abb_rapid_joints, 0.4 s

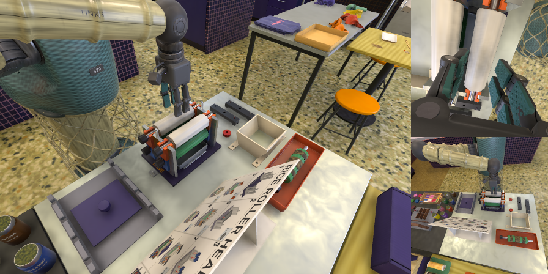R joints 125 33 68 118 -66 -75 3, 600 -29 1043, 1 2 -100, -96 29 -1, 44. Torso joints 583. Base. Camera 914 -418 1432, -32 60 -73, 86 51 5
MoveAbsJ [124.6,33.2,67.7,117.9,-65.6,-74.9,2.7], vmax, fine, tool0;
g_MoveTo 44.0;
Set_torso [582.5];
Set_base [0.0,0.0,0.0];

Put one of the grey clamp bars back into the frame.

MoveAbsJ [125.8,26.8,67.9,112.3,-63.1,-71.3,18.8], vmax, fine, tool0;
